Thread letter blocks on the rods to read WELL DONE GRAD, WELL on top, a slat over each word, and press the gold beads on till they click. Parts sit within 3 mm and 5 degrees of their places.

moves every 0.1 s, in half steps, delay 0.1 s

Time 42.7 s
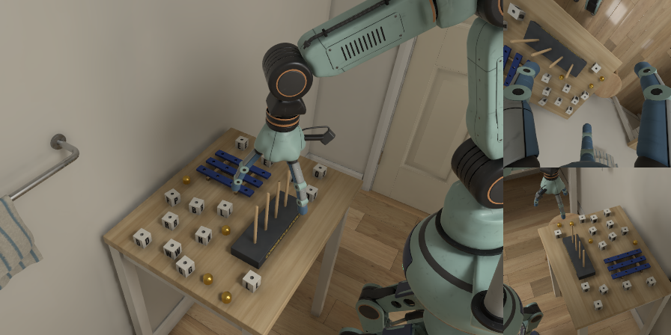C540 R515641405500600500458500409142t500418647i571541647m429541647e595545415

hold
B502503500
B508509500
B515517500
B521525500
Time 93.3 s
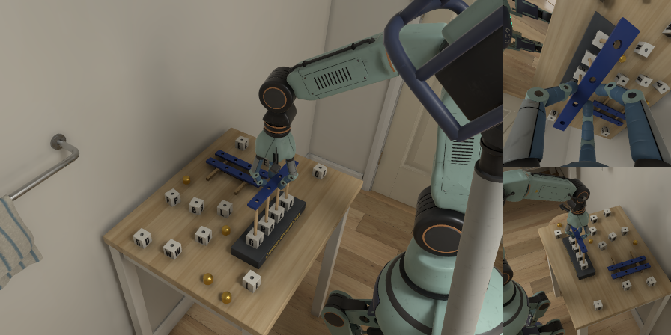C540 R516669437500600500416500554027t500476647i516512645m483511645e589568409

hold
R500508500498500496500
R500516500497498493500
R499522502497498493500
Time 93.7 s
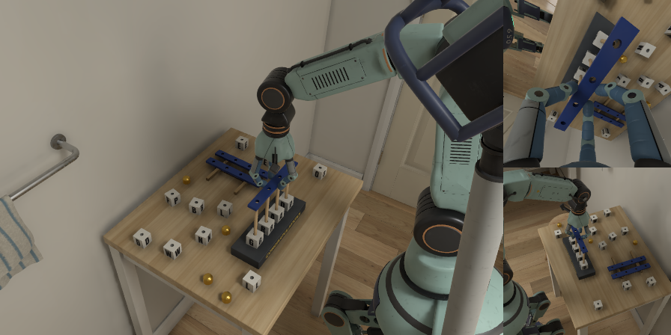C540 R516670437502600499416502554027t500476647i516512645m483512645e588568409

R500526500
R500536500500500500500
R500550500
R500568500
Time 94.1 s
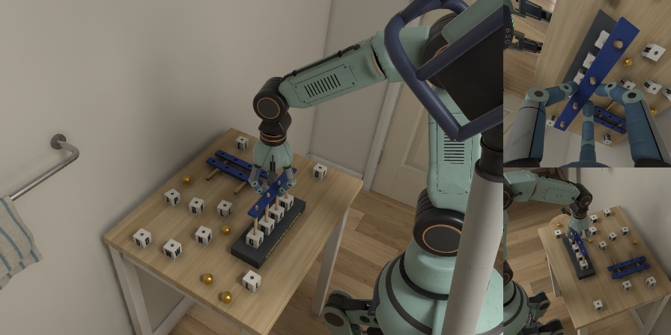C540 R516675437504600498415504553027t500476647i516512645m483512645e584569411

R500578500
R500568500
R500548500
R500530500
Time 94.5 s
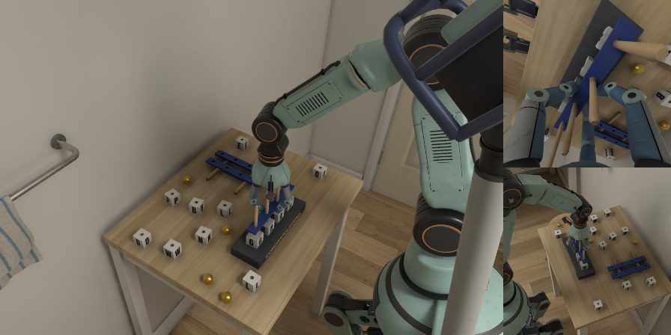C540 R516690437504600498415504553027t500476647i516512645m483512645e576572414

R500518500t500505498i499497499m502497499
R500512500t500502500i500499500m501499500
Rt500499500i501501500m499501500
Rt500497500i503502500m497502500
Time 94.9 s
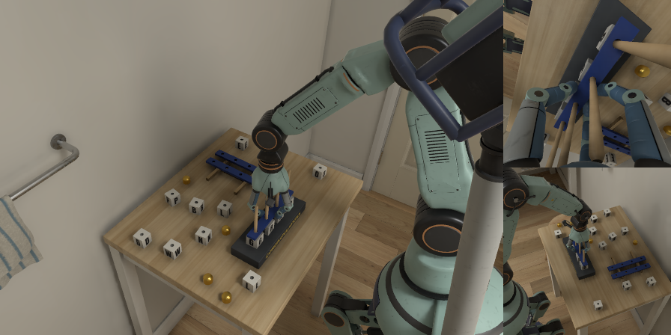C540 R516696437504600498415504553028t500475647i517512646m483512646e573573415

R500500500t500496499i504502500m496502500
hold
Ri503501501m497500501
R500498500t500495500i507502501m493502501
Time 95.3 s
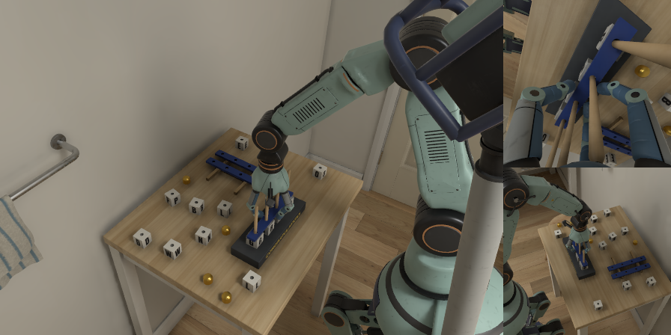C540 R516696437504600498415504553036t500471647i520514646m480514646e573573415

R500488500i508502501m493502501
R500474500m494502500
R500448500t500499500
R500426500
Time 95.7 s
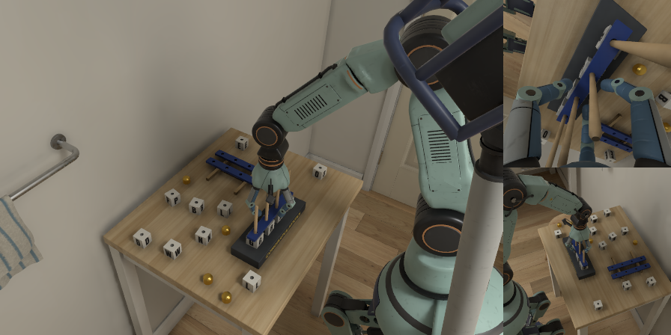C540 R516692437504600498415504553048t500467647i528516647m473516646e574573414

R501412498
R498408499m499500500
R490422497500500500500
R474444496
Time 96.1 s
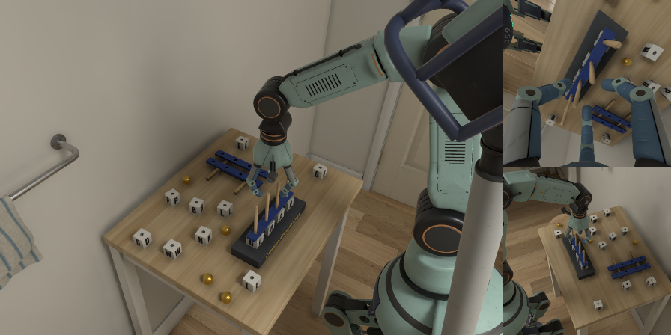C540 R515673437503600498415504553050t500467647i528516647m472516646e584569410

R441466492502500501500
R413486487
R399506483500500503500
R396520484502498504500
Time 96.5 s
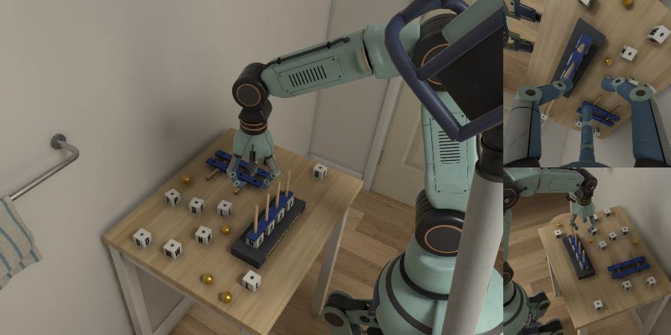C540 R502666435503600499415503553050t500467647i528516647m472516646e579571412

R397534485502498504500
R400544485501500506500
R402552486501500506500
R408556488503500507500
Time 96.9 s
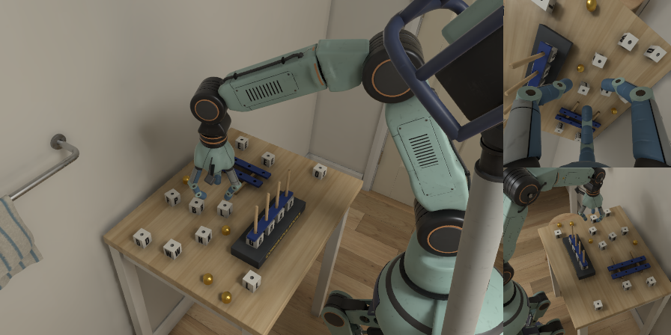C540 R479674431501600500415500553050t500467647i528516647m472516646e561579415

R407560485
R407560485501498506500
R409560486501498506500
R411558487504500505500
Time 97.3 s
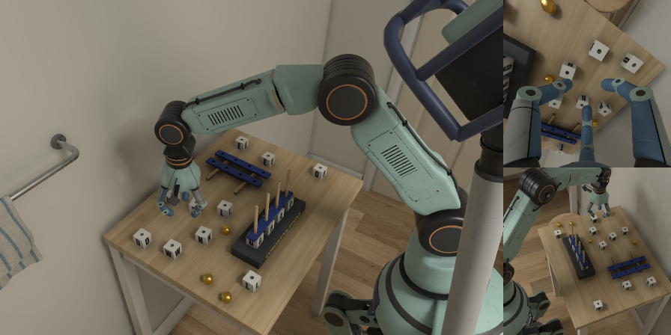C540 R460686428498600502415498552050t500467647i528516647m472516646e543591415

R411558487504500505500
R413558487
R430548491501500506500
R446536493
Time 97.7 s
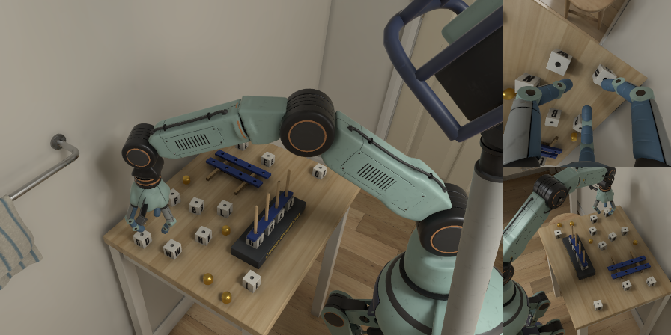C540 R443697425496600503415495552050t500467647i528516647m472516646e528609414

R466522495
R480514498
hold
hold
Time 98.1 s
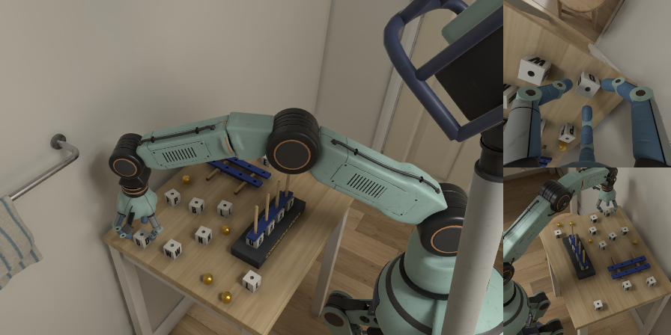C540 R434703424495600504415494552050t500467647i528516647m472516646e522620413

hold
hold
R499512502
R499522502t500505500i496498500m504498500
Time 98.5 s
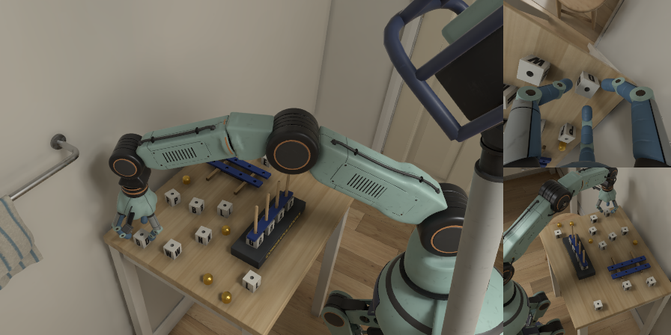C540 R434703424494600504415493552050t500467647i528516647m472516646e522620413

R500524500t500503499i496497498m503498499
R500518500t500504500i497498500m503498500
R500510500t500503499i496498499m503498499
Rt500501501i500500501m501500501
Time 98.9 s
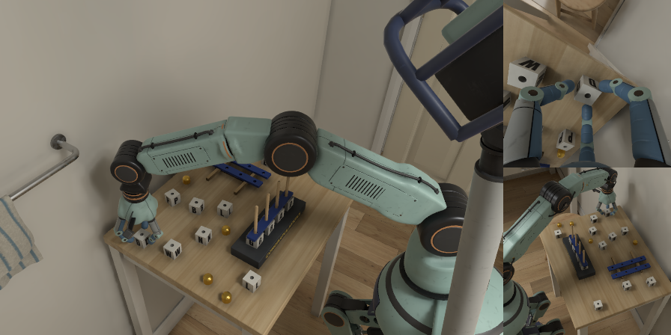C540 R434707424494600503415493552042t500471646i525514646m475514646e521621414

Rt500503499i497498499m503498499
Rt500504501i497498501m503499501
Rt500505500i496498500m503498500
Ri501501501m499501501
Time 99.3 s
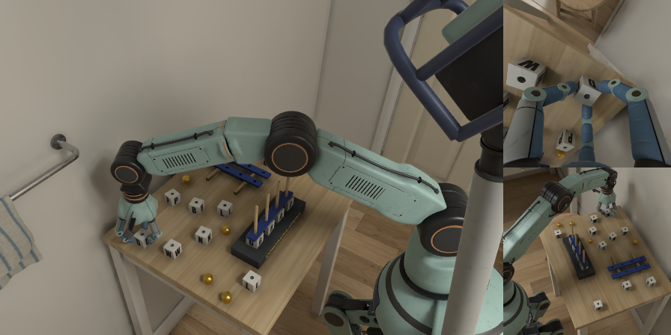C540 R434708424494600504415493552036t500475647i523513647m477513646e521622414

Rt500501499i497499499m502499499
Rt500501499i495498498m504498499
Rt500503499i494497498m506497498
hold
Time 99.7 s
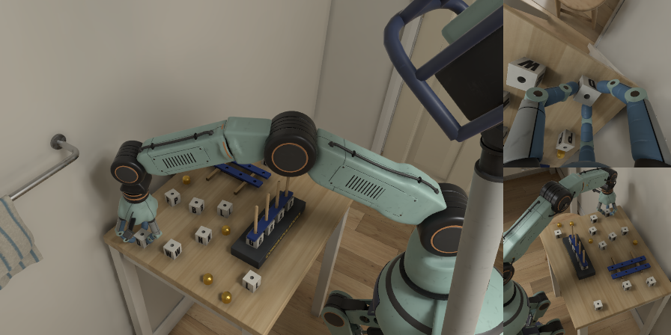C540 R434708424494600504415493552034t500476646i522512647m477513646e521622414

hold
hold
R500488500
R503474500
R516458499
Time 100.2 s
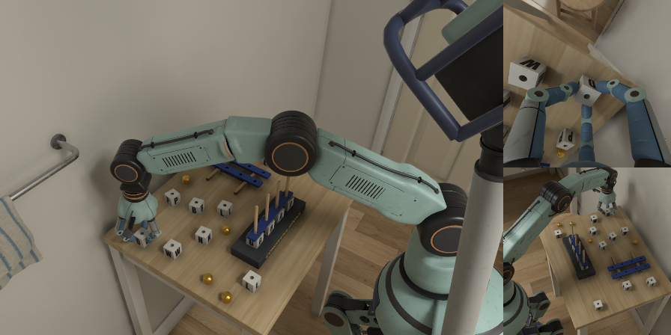C540 R434707424494600504415493552033t500477646i522512646m477512646e521621414

R534444497
R560436496
R577432496500502500500
R586432493
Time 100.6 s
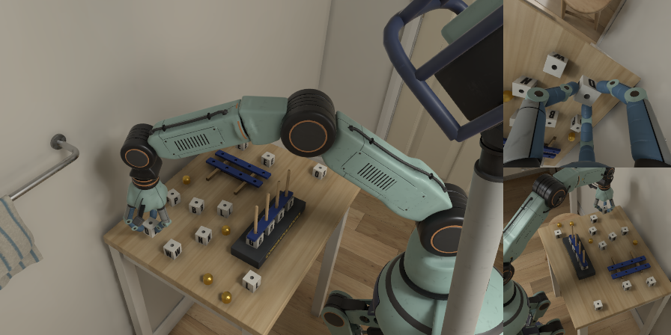C540 R443694424494600504415493552033t500477646i522512646m477512646e528609413

R591434494
R591438494
R591438494
R591438494
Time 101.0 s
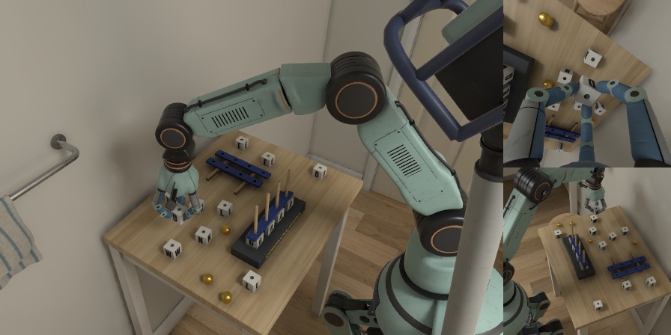C540 R460682423493600504415492553033t500477646i522512646m477512646e546589413

R591440494500502497500
R594444494
R598448494
R601460494
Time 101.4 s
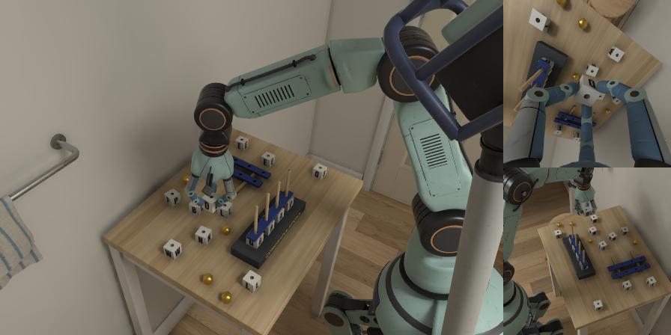C540 R483667421493600504416492553033t500477646i522512646m477512646e565576411

R596474493
R584488494
R564498497
R541502498
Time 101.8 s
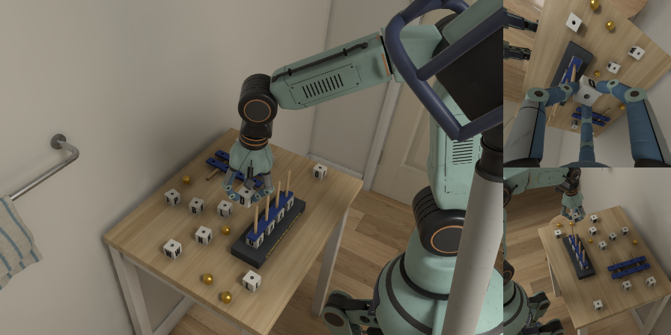C540 R500663420493600504416492553033t500477646i522512646m477512646e585569409

R521502498
R508502499500502500500
hold
hold
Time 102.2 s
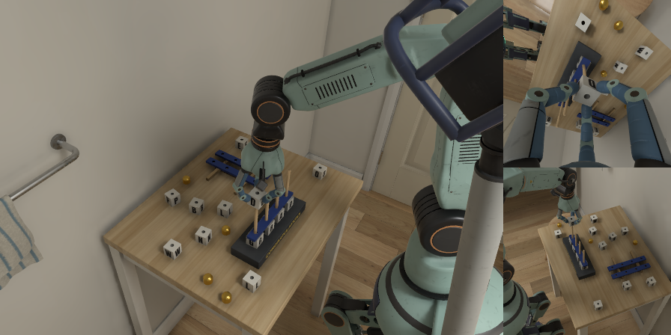C540 R507663420494600504416493554033t500477646i522512646m477512646e591568408

hold
R499508502500498497500m505499499
R499514502499498494500
R499520502
R500526500
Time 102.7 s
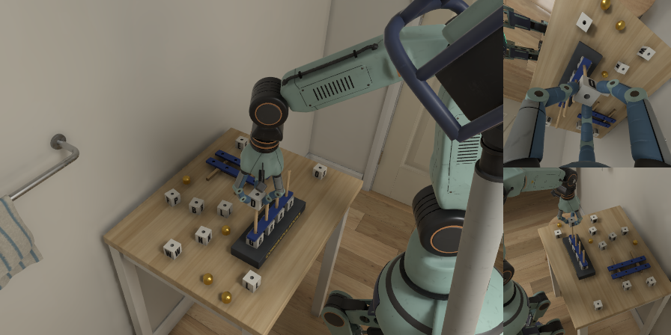C540 R506665420496600503416495553033t500477646i522512646m477513647e589568409

R500536500
R500550500
R500566500
R500574500
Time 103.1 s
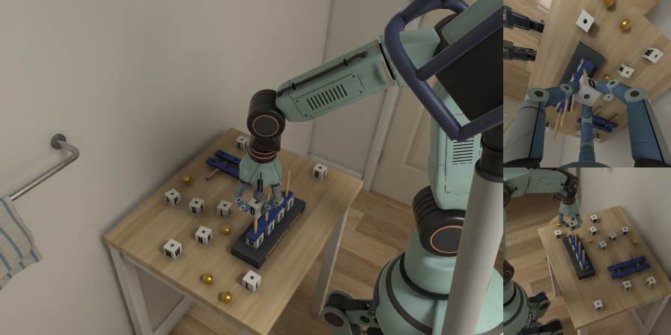C540 R506673420496600503416495553033t500477646i522512647m477513647e585569409

R500564500
R500546500
R500530500
R500520500t500502499i496499499m504499499
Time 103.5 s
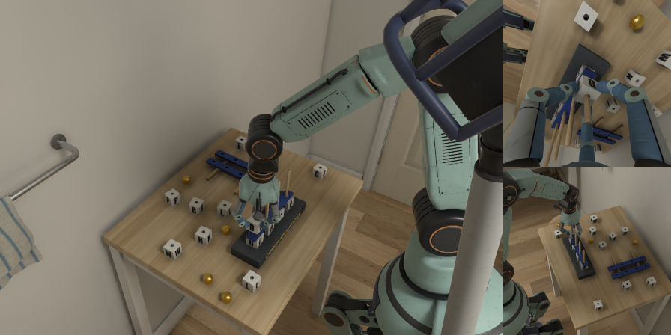C540 R506686420496600503416495553033t500477646i522512646m477513647e578571410

R500512500t500501500i499500500m501500500
Rt500499500i501501500m499501500
R500502500t500497500i503502500m497502500
Rt500496500i503502500m497502500
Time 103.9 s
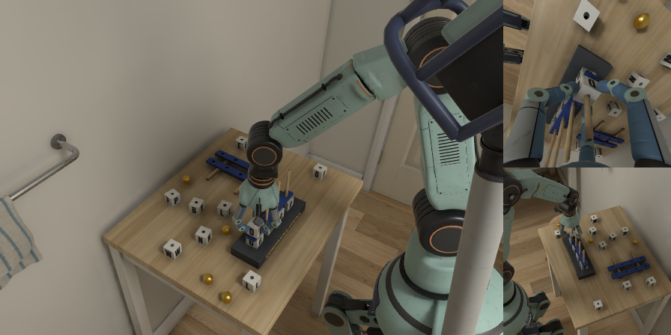C540 R507689420496600503416495553035t500477646i523512647m477513647e576571410

hold
Rt500497500i501501500m499500500
R500498500t500494500i503502500m497502500
R500486500i503502500
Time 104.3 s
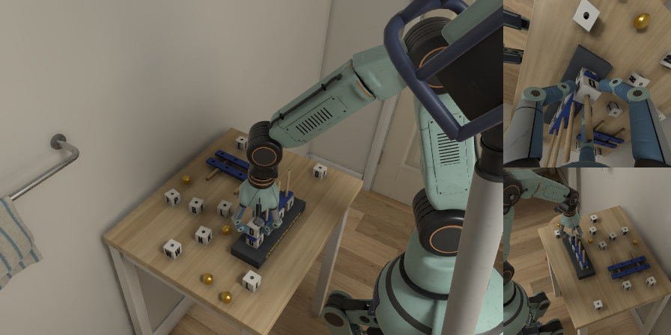C540 R507689420496600503416495553042t500473646i525514647m474515647e576572410

R500470500
R500446500
R500426500t500499500
R502422501
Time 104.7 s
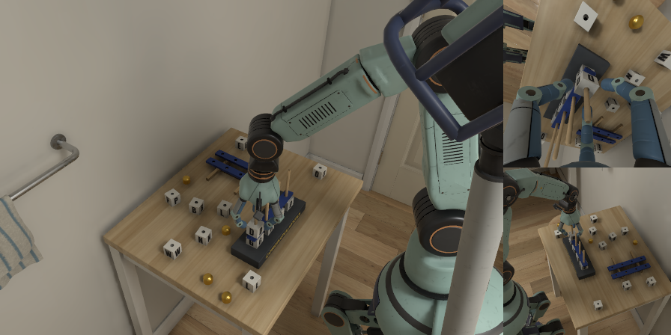C540 R506683420496600503416495553049t500468646i528516647m471516647e580570410

R505432506
R520450527
R537464554498502499500
R552476575
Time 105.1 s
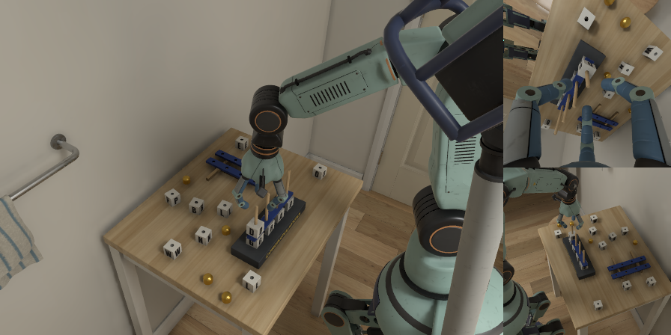C540 R507669421496600503416495553050t500467646i528516647m471516647e589568409

R560484588500504497500
R565490591
R565496594
R564506593501502498500
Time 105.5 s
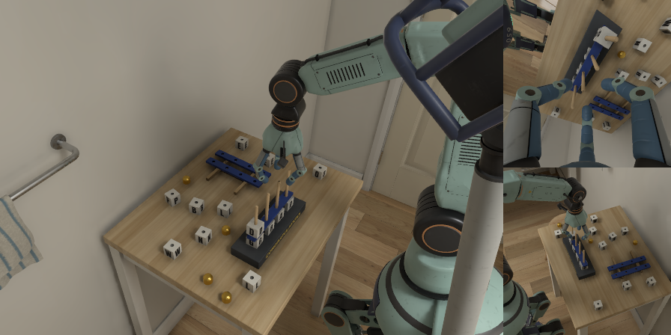C540 R519664438497600502417496555050t500467646i528516647m471517647e595567406

R565518594500504497500
R564534593
R558546587502502497500
R556558580502502497500
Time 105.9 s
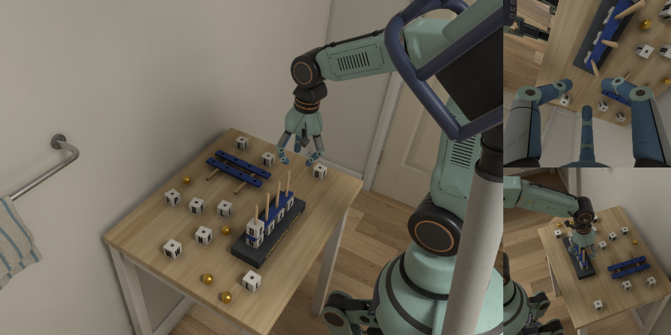C540 R534668460497600500418497557050t500467646i528516647m471517647e593567405

R552570575501504498500
R549578572500504497500
R547582568
R545582567501502498500
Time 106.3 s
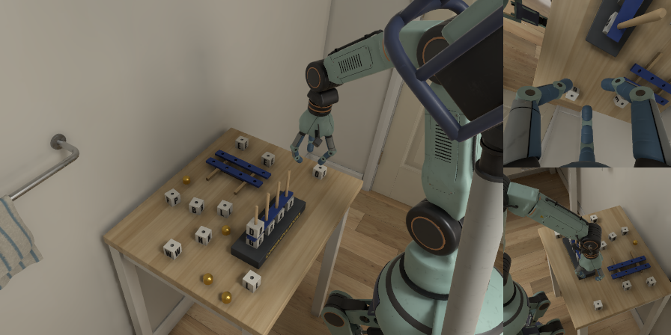C540 R546682476498600500419499559050t500467646i528516647m471517647e585570415

R545578564501502498500
R539566555501502498500
R527552542501502498500
R517534525
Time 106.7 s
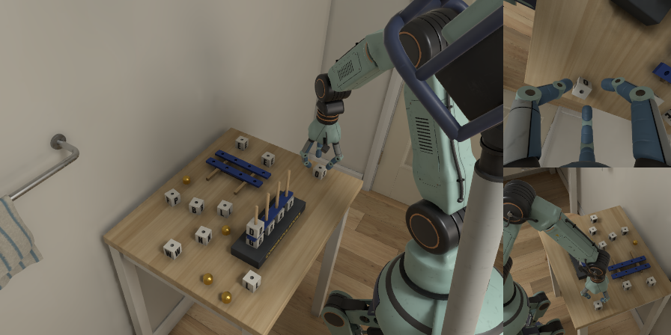C540 R555697489499600499420500560050t500467646i528516647m471517647e579575430

R509518514
R505508506
hold
hold
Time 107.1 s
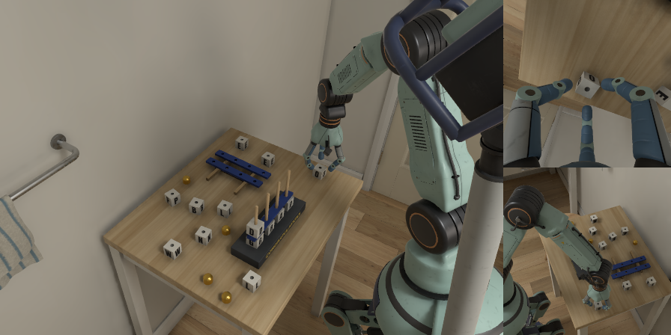C540 R557702493500600500420500560050t500467646i528516647m471517647e577578435

hold
R499510502
R499520502t500505500i496498500m504498500
R500522500t500503500i495498499m505497499
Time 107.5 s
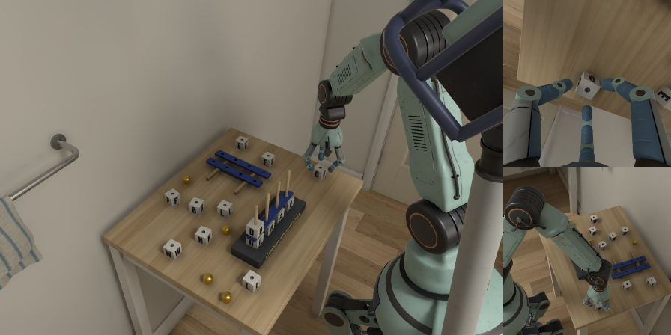C540 R557703493500600500420500560050t500467646i528516647m471517647e577578436

R498518499500502500500t500504500i497499500m503498500
R500510500t500503500i495498499m504497499
R500504500t500499500i500499500m501500500
Rt500500501i501500500
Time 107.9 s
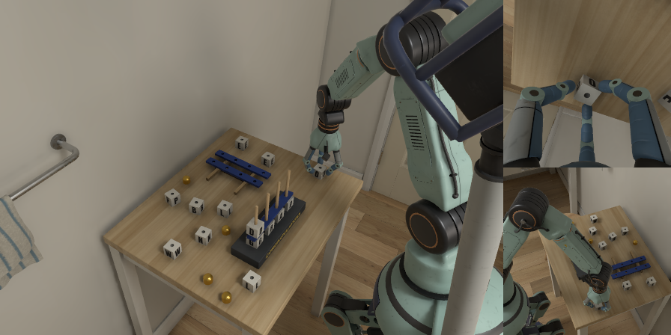C540 R557707493500600500421500561039t500472646i523514646m476514646e576579438

Rt500504500i496498500m504498500
Ri496498500
Rt500506500i496498500
Rt500502499i497499499m503499499
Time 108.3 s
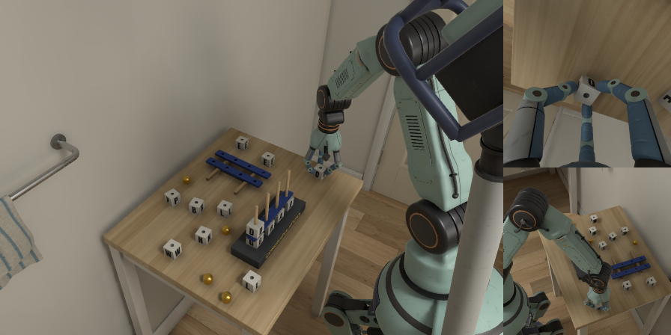C540 R557707493500600500421500561035t500475647i523513647m477512647e576579438

Rt500502499i496498498m504498498
hold
hold
hold
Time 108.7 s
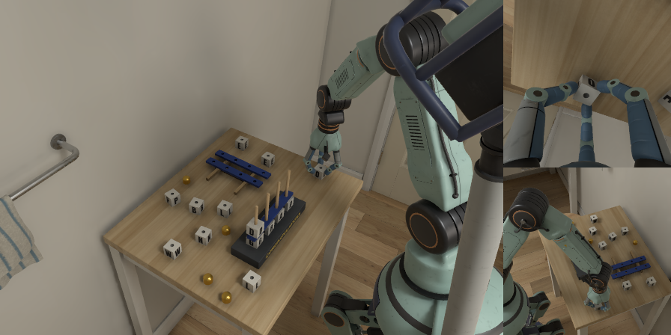C540 R557707493500600500421500561034t500476646i522512646m478512646e576579438

R500488500i496499499m504499499
R500470500
R498444499500498500500
R498420496
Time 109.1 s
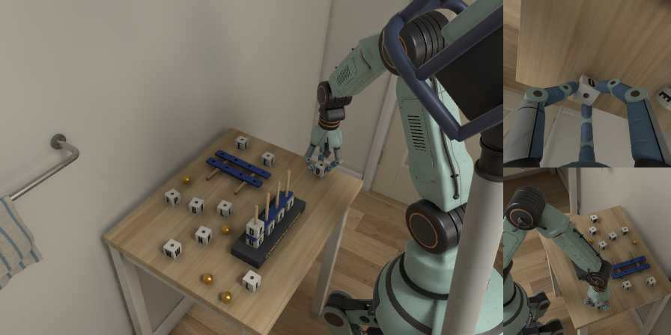C540 R557703493500600500421500561034t500476646i522512646m478512646e577578436

R495400489500498500500
R490390483500498500500
R481392472498498499500
R470402459498496499500
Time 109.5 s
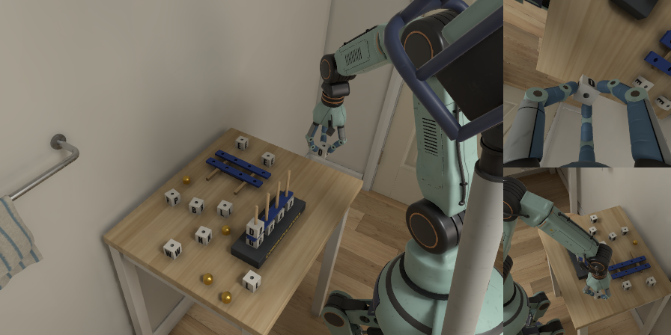C540 R556681491499600500420499560034t500476646i522512646m478512646e582572424

R458418442
R448436428500498500500
R441460418
R436478411497498500500
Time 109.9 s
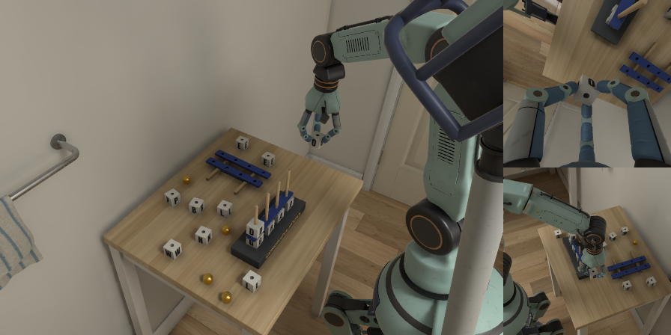C540 R546664477500600501418499558034t500476646i522512646m478512646e588568410

R434488408497496500500
R434490408
R434494408499498502500
R432496406499498502500
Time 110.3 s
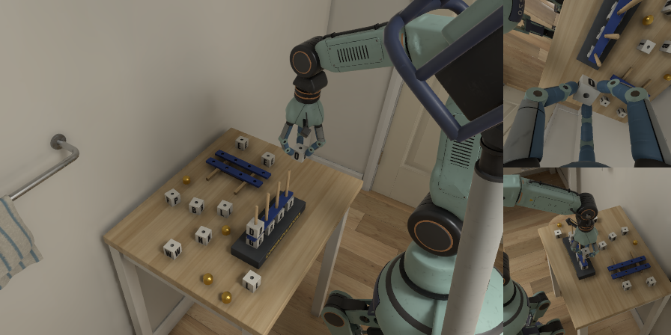C540 R532661457500600501417500556034t500476646i522512646m478512646e593567405

R434502408497496500500
R435506409
R445510423
R456512441
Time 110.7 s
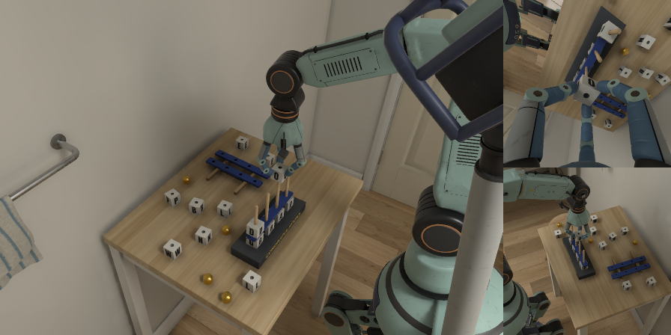C540 R520661440501600501416500555034t500476646i522512646m478512646e594567406

R473510463499498502500
R485506479
R494502491
R497502498497500500500
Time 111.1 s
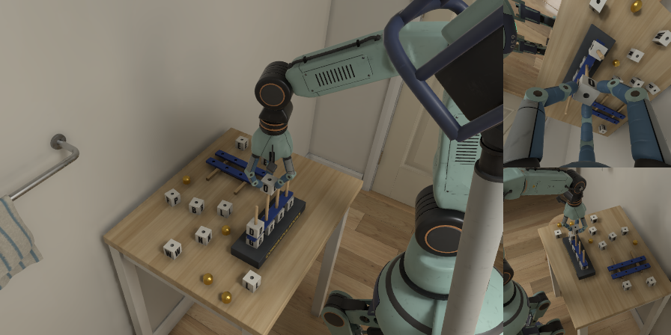C540 R514663431500600501416500554034t500476646i522512646m478512646e591568408

hold
hold
R502506501m504499499
R502514501500502503500
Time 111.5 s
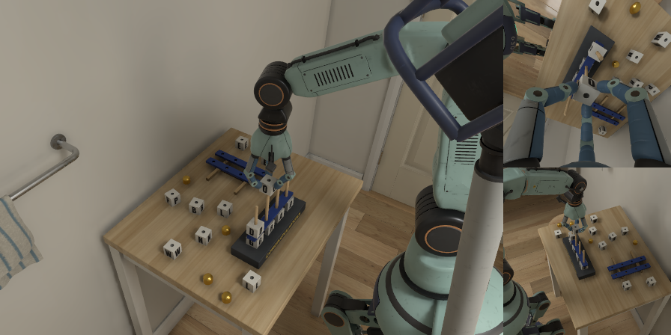C540 R513663431500600500416500554034t500476646i522512646m478512646e590568408

R502522501
R500526500
R500534500
R500544500
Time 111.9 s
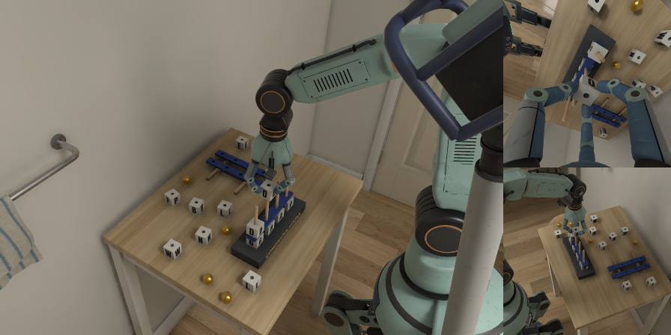C540 R513667431499600500416499555034t500476646i522512646m478512647e590568408

R500558500
R500568500
R500560500
R500544500
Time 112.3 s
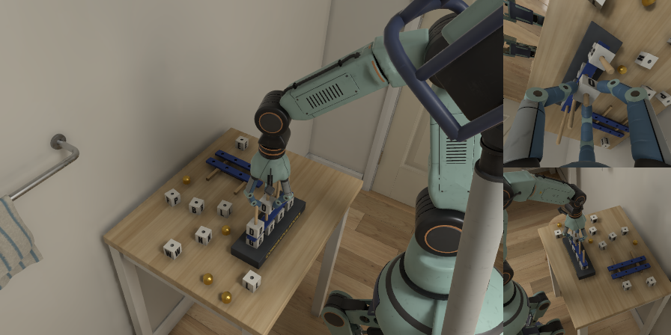C540 R513681431499600500416500555034t500476646i522512646m478512647e584569410

R500528500
R500518500i497499499m503499499
R500508500t500501500i499500500m501500500
R500504500t500499500i501501500m499501500
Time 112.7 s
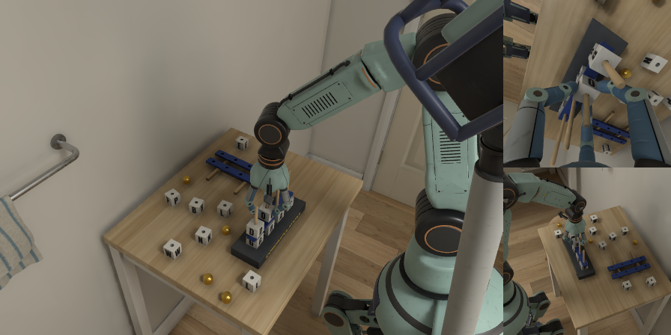C540 R513686431499600500416499555034t500476646i522512646m478512647e580570411

Rt500496500i503502500m497502500
hold
hold
hold
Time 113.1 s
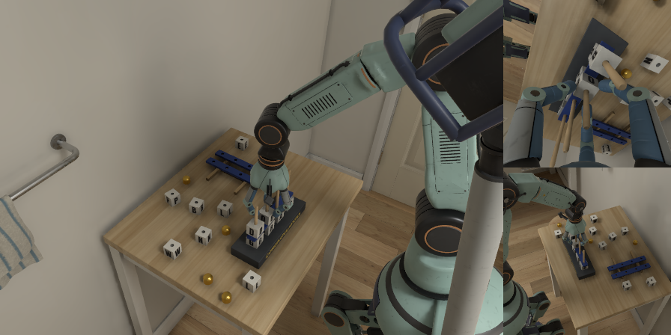C540 R513687431499600500416499555041t500472646i525514647m475514647e580570411

R500490500t500499500
R500476500t500495500i503502500m497502500
R500452500
R501436498
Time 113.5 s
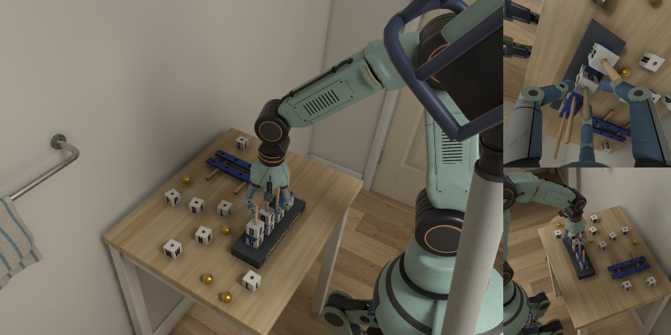C540 R513683431499600500416499555045t500469646i527515647m473515647e581570411

R498428499
R491434499501498498500
R465450497500496497500
R437472494498496499500
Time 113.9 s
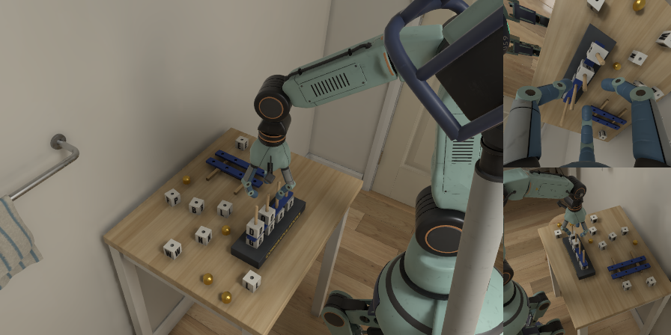C540 R512669431499600500416499554049t500467646i528516647m472516647e588568409

R416498493500494500500
R409522493500492500500
R416548493500492500500
R425568495500494500500
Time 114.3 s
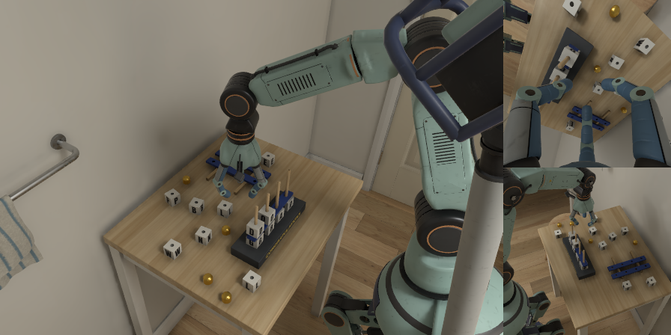C540 R494670429500600500413500550050t500467646i528516647m472516647e575572412

R436580496502494501500
R446588496500492503500
R454590496500492503500
R458586497499494502500
